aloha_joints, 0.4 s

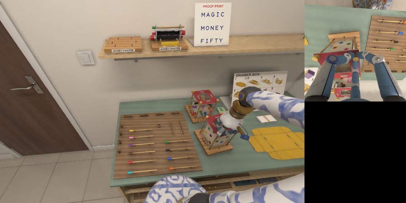R joints 99 33 81 116 -34 60 -69, 384 -208 1003, 6 4 -100, 39 92 6, 9, tips 0 -10 145, 11 7 146, -13 8 146. Torso joints 534. Base. Head -2 43. Camera 23 149 1563, 73 -2 -68, -3 -100 0
[1.724, 0.572, 1.413, 2.033, -0.599, 1.042, -1.199, 0.07, 0.000, -0.010, 0.145, 0.011, 0.007, 0.146, -0.013, 0.008, 0.146, 0.534, 0.000, 0.000, 0.000, -0.029, 0.753]

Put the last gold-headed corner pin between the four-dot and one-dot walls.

[1.715, 0.564, 1.404, 2.046, -0.611, 1.025, -1.185, 0.00, -0.001, -0.003, 0.142, -0.002, 0.002, 0.139, 0.002, 0.001, 0.138, 0.534, 0.000, 0.000, 0.000, -0.030, 0.753]
